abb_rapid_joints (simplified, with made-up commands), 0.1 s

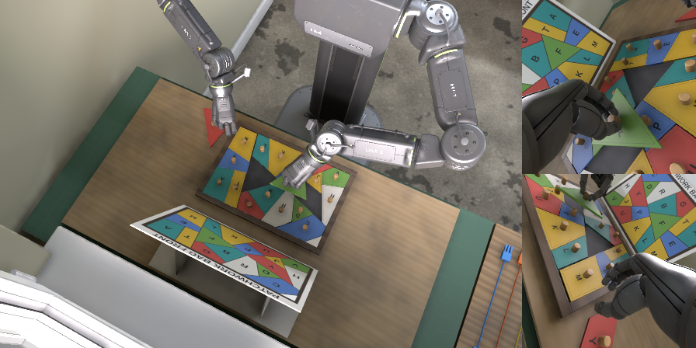R joints 90 73 -117 135 40 -42 50, 397 -194 75, 0 0 -100, 84 55 0, 27, tips 12 19 105, 20 59 106, 5 59 106, -8 33 55, -18 33 50. L joints 81 39 -101 117 45 -58 60, 471 44 82, -2 1 -100, -84 53 3, 7, tips 13 -29 105, 20 -49 105, 5 -48 106, -8 -31 53, -17 -33 47. Torso joints 670. Base. Camera 933 196 1280, -33 -19 -92, -45 89 -1
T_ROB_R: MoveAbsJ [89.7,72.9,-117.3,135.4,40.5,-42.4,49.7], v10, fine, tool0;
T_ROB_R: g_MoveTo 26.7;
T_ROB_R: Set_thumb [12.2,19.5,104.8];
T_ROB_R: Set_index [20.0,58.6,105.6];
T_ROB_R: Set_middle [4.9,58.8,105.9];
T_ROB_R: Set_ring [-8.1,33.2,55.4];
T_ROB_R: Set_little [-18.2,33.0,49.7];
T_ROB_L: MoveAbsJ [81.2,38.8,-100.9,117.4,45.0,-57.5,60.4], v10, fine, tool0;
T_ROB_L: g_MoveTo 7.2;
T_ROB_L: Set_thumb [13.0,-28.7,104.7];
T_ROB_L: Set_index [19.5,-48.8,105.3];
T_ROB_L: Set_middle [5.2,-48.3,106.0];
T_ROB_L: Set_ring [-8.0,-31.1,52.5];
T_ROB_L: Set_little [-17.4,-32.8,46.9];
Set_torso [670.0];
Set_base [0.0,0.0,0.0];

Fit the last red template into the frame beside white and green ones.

T_ROB_R: MoveAbsJ [89.5,82.5,-119.3,133.2,42.4,-37.5,43.0], v400, fine, tool0;
T_ROB_R: g_MoveTo 26.9;
T_ROB_R: Set_thumb [12.4,18.9,104.8];
T_ROB_R: Set_index [20.0,58.7,105.6];
T_ROB_R: Set_middle [4.9,59.4,105.9];
T_ROB_R: Set_ring [-8.1,33.2,55.3];
T_ROB_R: Set_little [-18.0,33.0,49.1];
T_ROB_L: MoveAbsJ [80.2,20.2,-100.2,109.5,39.2,-79.5,91.9], v800, fine, tool0;
T_ROB_L: g_MoveTo 0.0;
T_ROB_L: Set_thumb [13.6,-36.6,102.1];
T_ROB_L: Set_index [18.9,-45.7,104.4];
T_ROB_L: Set_middle [5.1,-44.0,104.1];
T_ROB_L: Set_ring [-8.2,-31.8,52.2];
T_ROB_L: Set_little [-17.1,-32.9,46.8];
Set_torso [667.4];
Set_base [0.1,-0.1,0.0];
